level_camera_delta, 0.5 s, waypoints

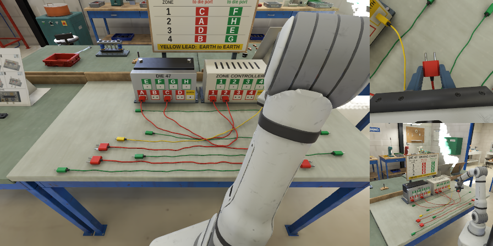R 372 468 553, 32 91 28, 67 -1 -74, 33. Base. Camera 550, 0 68 74, 100 0 0

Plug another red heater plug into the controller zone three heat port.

R433490589500429501469 B500500500
